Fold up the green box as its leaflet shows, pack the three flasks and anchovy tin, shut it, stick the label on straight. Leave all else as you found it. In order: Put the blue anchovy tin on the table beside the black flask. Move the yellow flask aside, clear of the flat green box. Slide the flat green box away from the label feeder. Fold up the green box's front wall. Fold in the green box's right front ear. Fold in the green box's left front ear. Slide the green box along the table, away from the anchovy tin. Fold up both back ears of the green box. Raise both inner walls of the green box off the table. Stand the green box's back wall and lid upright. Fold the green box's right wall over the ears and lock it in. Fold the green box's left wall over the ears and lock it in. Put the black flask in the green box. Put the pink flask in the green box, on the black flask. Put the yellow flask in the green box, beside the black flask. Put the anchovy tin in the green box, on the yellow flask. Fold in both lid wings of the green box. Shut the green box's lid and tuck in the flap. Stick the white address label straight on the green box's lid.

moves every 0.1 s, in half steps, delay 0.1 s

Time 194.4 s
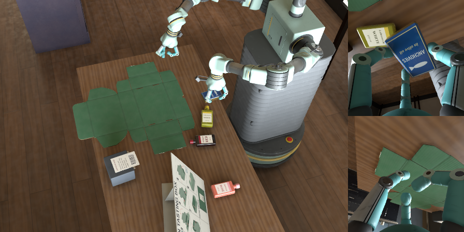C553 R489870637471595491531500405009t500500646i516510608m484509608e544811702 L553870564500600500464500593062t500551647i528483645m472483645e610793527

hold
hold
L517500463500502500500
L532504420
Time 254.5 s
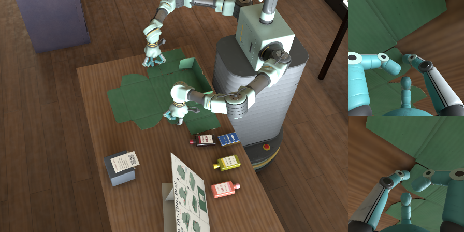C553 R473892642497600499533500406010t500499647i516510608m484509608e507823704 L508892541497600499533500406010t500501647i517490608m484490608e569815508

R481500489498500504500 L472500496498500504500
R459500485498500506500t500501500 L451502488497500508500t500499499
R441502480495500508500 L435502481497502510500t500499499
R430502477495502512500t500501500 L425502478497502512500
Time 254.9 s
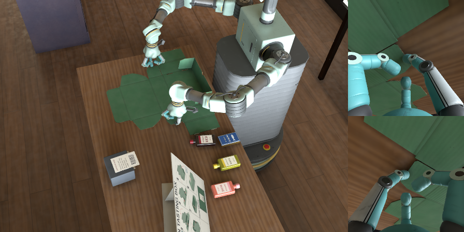C553 R470892641496600499533500406010t500499647i516510608m484509608e507823702 L505892540496600498533500406010t500501647i517490608m484490608e567816509

R426502474495502516500 L422502476495502514500t500498500
R426502474495502520500 L420502476495502518500
R428502475492502523500 L421502478492502521500
R430502477490502525500t500501500 L423502478492502527500e478514520
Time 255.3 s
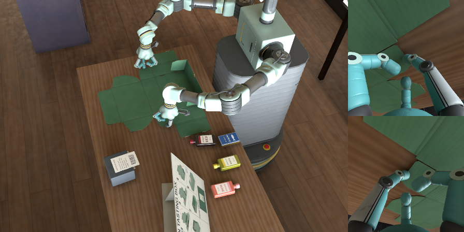C553 R459892637489599497532500405010t500500647i516510608m484509608e506824697 L493892536490599496532500405010t500500647i517490608m484490608e563817513

R434502477490502529500 L425504478490502531500
R434504477489500533500 L425504478489502533500
R434504477489500535500 L423504478489502535500t500499499
R432504475487500535500 L421504478489502535500
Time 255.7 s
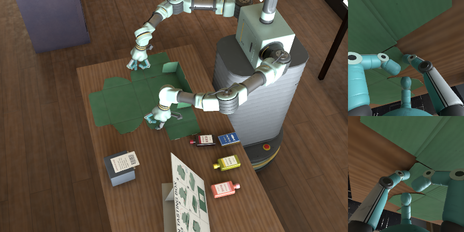C553 R448892634475597492531500405009t500500647i516510608m484509608e505826694 L480892532475596492531500405010t500500647i517490608m484490608e560819516

R434504477489502533500 L425504480489502533500
R451504480492502523500 L445502486492502525500
R473502488495500514500 L468502494
R490502493
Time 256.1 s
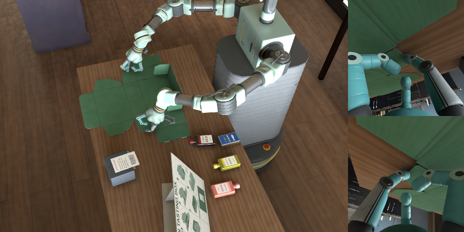C553 R437892631459590488530501405009t500500647i516510608m484509608e505830693 L469892529459590487531500405010t500500647i517490608m484490608e559823517

hold
hold
hold
R502502500492496497500 L502500502508504501500
R504500502484492495500 L502500500514508503500t500498499
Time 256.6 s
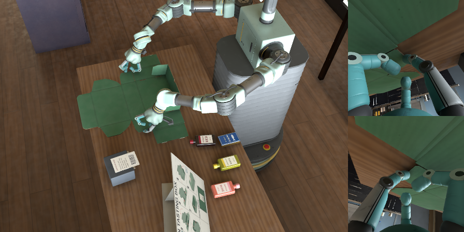C553 R435892630456589487530500405009t500500647i516510608m484509608e505830692 L467892528456589486530500405010t500500647i517490608m484490608e559823517

R506500504479490492500 L504500498522512504500
R508500505477488490500 L506500498524514506500
R510500507477488490500 L506498498526514506500
R508500505477488490500 L506498498526514506500
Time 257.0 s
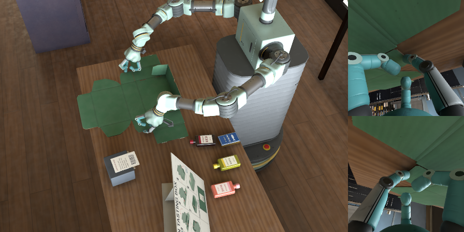C553 R435892630460589477534491406009t500500647i516510608m484509608e506832697 L467892528455589496526509404010t500501647i517490608m484490608e561825514

R508500505475488490500 L506498500525514508500
R506500504475486492500 L506498498525514508500t500497499
R504500504475486492500t500502499 L504498498525514508500
R504498504475486492500 L504498498525512508500t500496498
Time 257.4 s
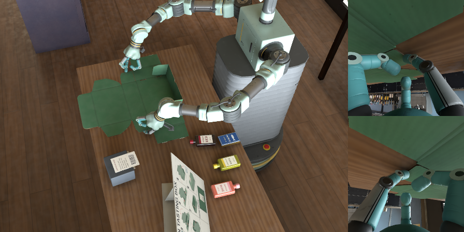C553 R436892631466587464539478411010t500499647i516510608m484509608e507836701 L467892528452587511518522404010t500501647i517490608m484490608e565829511

R502498502475488492500 L502498498523512508500
R502498502475488492500t500503498 L502496500523512508500
R502496502475486492500 L502496500523514508500
R502496502475486492500 L502494500525514510500
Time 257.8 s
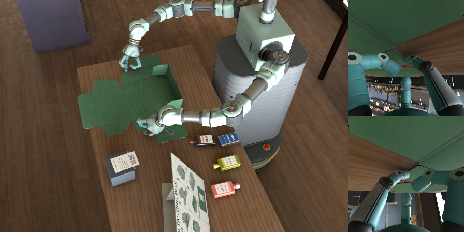C553 R436892632472583451543465417010t500499647i516510608m484509608e509839704 L468892527450583525511535407010t500501647i517490608m484490608e568833509

R502494500475486492500t500504498 L502494500525514510500t500495497
R504494500474488494500 L502494500525512508500
R504492498474488494500t500505498 L502494502525512508500
R504490498475488492500t500505497 L502492502525512508500
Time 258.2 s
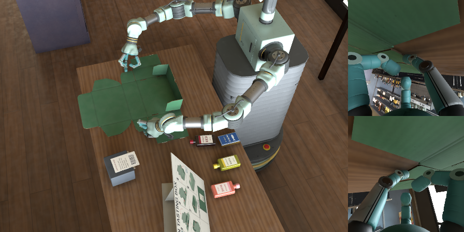C553 R436892632480576439547453425010t500498647i516510608m484509608e509843704 L468892527449576539503547412010t500500647i517490608m484490608e568838509

R502488496477488492500 L502490504523512508500
R504486494478488494500t500505497 L502488506521512508500
R507486492484490497500 L501486508518510505500
R507484492488492497500t500505498 L501486510t500495498
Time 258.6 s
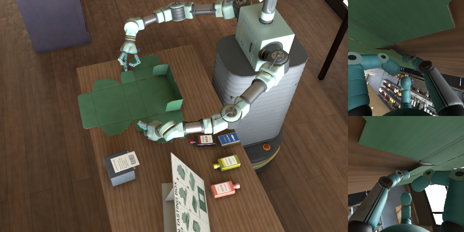C553 R435891633486569429549443434010t500499647i516510608m484509608e509845702 L468891526449569551496557418010t500500647i517490608m484490608e567841511

R507484490492496497500 L501484512508504503500
R507482488 L501484514
R509482487496498500500 L501482514
R509480487496498500500t500505497 L501482516t500496498
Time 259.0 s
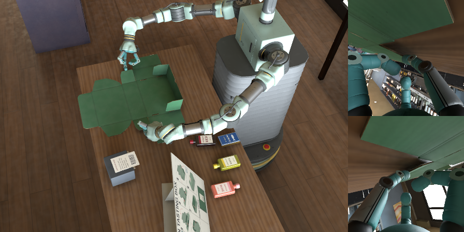C553 R435890633489566426550439438009t500500647i516510608m484509608e509845700 L468889526449566556493561421010t500499647i517490608m484490608e566841512

R509480485 L499482518502502500500t500497498
R509480483 L499484520
R509480481t500504498 L499484520t500497498
R511480481 L498484522502502500500
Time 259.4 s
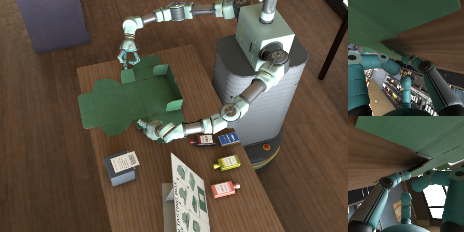C553 R436887632489565425550439439010t500501646i516510608m484509608e509844701 L467887527449565556493561421010t500499646i517490608m484490608e566840512

R512480479t500503499 L498484522t500498499
R512480479t500502499 L498482524
R512482477 L498482526
R514482475t500501500 L498482528t500499500
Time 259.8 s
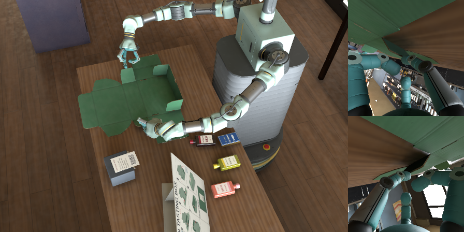C553 R436884631489565425550439439011t500502645i516510608m484509608e509842701 L467884528449565556492562422011t500498645i517490608m484490608e566839512

R514482473t500500501 L498482530t500500501
R516480471t500498501 L498482532t500501501
R516480467t500496502 L495484534t500503502
R517482465t500495503 L493484536
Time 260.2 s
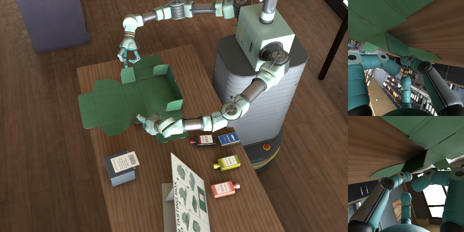C553 R436881629489565425550438439012t500505644i516510608m484509608e508841701 L466881530448565556492562422013t500495644i517490608m484490608e566837511

R510474471 L494476530t500502501
R512474473t500499501 L496474530
R512480479 L498480524
R509488487
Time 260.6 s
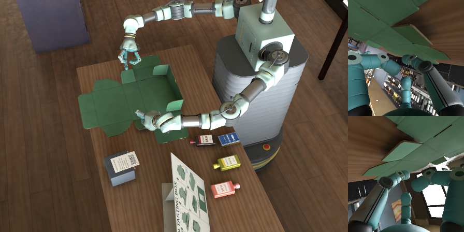C553 R438879623490565425550438440009t500500647i516510608m484509608e508840700 L465879536449565557492562422010t500499646i517490608m484490608e565836512

hold
L502496504
hold
hold
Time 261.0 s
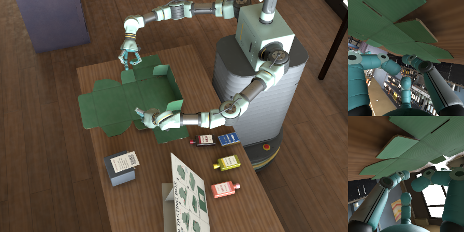C553 R439878621490565425550438440009t500500647i516510608m484509608e508840700 L464878537449565557492562422010t500499647i517490608m484490608e565836512

R497508534504502500500 L518508469496498498500
R493522566508504501500 L531520440492496495500
R490536583512506501500 L536534420488494495500
R490544575514508503500 L533542430486494495500
R494552554516508503500 L526552450486494495500
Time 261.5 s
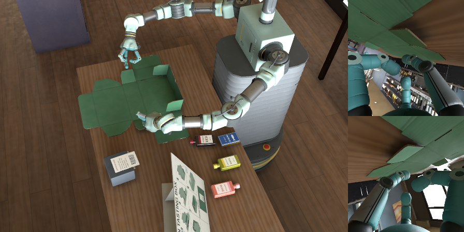C553 R437881630488568428549441436009t500500647i516510608m484509608e509841704 L468881529449568553495559420010t500499647i517490608m484490608e568836509

R497556534516508503500 L516556469486494495500
R501542516 L511542485490494495500
L506524494
hold
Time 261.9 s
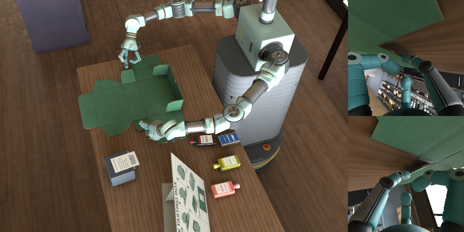C553 R436889636485573433548446431009t500500647i516510608m484509608e510842706 L470889524450572548498554416010t500499647i517490608m484490608e569838509

hold
hold
hold
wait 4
R505500492504502502500 L501498512496498500500
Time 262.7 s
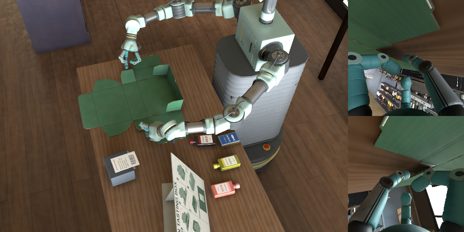C553 R436890636484573434547447430009t500500647i516510608m484509608e510843706 L470890523450573546500553415010t500499647i517490608m484490608e569839509

R507502484508504503500 L497500520492496497500
R510502479508504505500 L496500524490496497500
R510500479508504503500 L496498522
R507496482502502502500 L497494518498500500500
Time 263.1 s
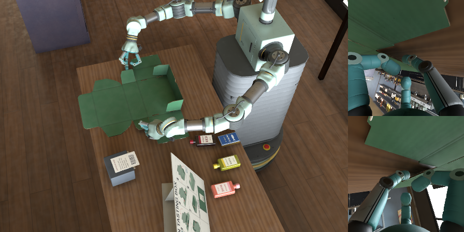C553 R437891633482575437547450427009t500500647i516510608m484509608e510842706 L469891526450575543502550413010t500499647i517490608m484490608e569838509

R507490486496498500500 L499490514504502502500
R505486492492496497500 L499486510508504505500
R504484494488494497500 L499484508512506505500
R504480494486494495500 L501480508514506505500
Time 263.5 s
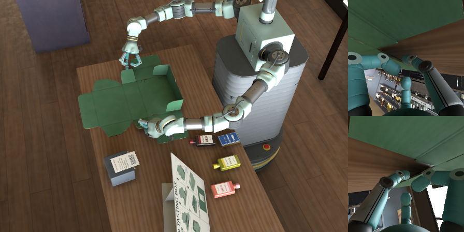C553 R437890631483574435547449429009t500500647i516510608m484509608e510842705 L469890527450574545500552414010t500500647i517490608m484490608e569838509

R504480494484492495500 L501478508516508505500
R504478494482492495500 L501478508516508505500
R505476492482492497500 L499478510516508505500
R507476490486494497500t500500499 L499476512514506503500
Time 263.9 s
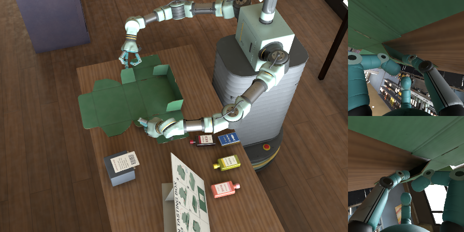C553 R438887630488568428549441436009t500500647i516510608m484509608e509843703 L468886529450568554495559420010t500500647i517490608m484490608e568839510

R507474488490496497500 L499474514510504503500
R509474485 L499472516
R509472483 L499472518
R509474481t500501500 L498474522
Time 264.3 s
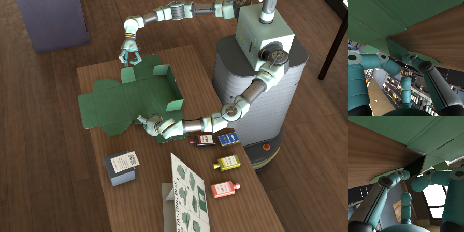C553 R438884628490565425549438439010t500499646i516510608m484509608e509843702 L468883531450565557493563422010t500500647i517490608m484490608e567839511

R509474481 L498474522
R510474477t500502500 L496474526
R512476477 L496476526
R509480483 L499480520
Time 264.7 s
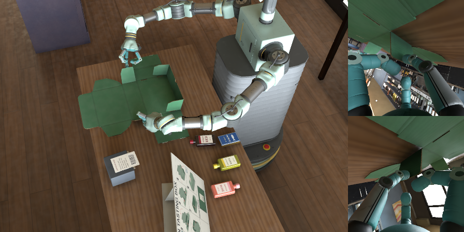C553 R439880625490565425549437439009t500500647i516510608m484509608e509841702 L467880534450565557493563422010t500500647i517490608m484490608e567837511

R507488490
Rt500501499
L502496502
hold
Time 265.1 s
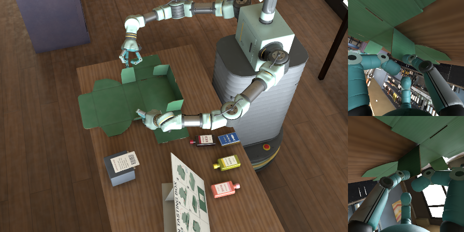C553 R440879623490565425549437439009t500500647i516510608m484509608e508840702 L466878536450565557493563422010t500500647i517490608m484490608e566836511

hold
hold
R509490483504502502500 L499490520496498500500
R517486465508504503500 L493486540492496497500t500500499
R522482445512506505500 L488482559488494497500
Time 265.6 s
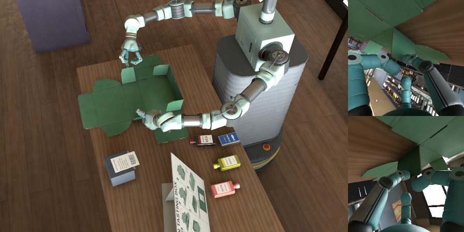C553 R440878622490566425549438439010t500500646i516510608m484509608e508840701 L466878537450566557493562422010t500500647i517490608m484490608e566835511

R525486436514506505500 L485486569484494495500
R527494428516508505500 L482494575482492495500
R528504422518508505500 L480506579482492495500
R528518422518508505500t500499500 L480518579482492495500
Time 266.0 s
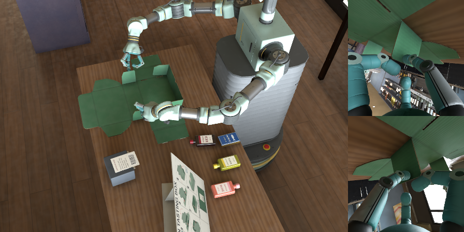C553 R443877612485571431548444432010t500501646i516510608m484509608e507837697 L463877547450571549498556417010t500500646i517490608m484490608e563832513

R526528426518508505500 L482530575484492495500t500499501
R523538436516508505500t500499501 L485540567484492497500
R520546445514508505500 L488544557486492497500
R517548457512506505500 L491546545488494497500
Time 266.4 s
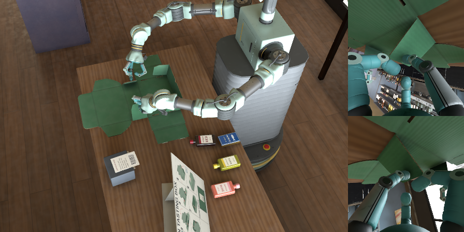C553 R446881602481576438547451426009t500500646i516510608m484509608e506837691 L460881557450576542502549413010t500500647i517490608m484490608e559831517

R514548467510504503500 L493546536490496497500
R510540477508504503500 L496540526492496497500t500501500
R507530484 L499530518
L499516510
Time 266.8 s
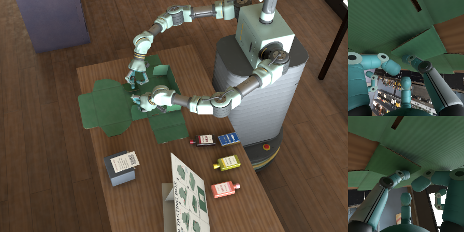C553 R448890596478579443545457422009t500500647i516510608m484509608e506839685 L458889563450579535506543410010t500499647i517490608m484490608e555833522

L502506506498500500500
hold
R504502500t500497502 L504500500t500502501
R501486510498498498500t500496502 L507484490504502500500
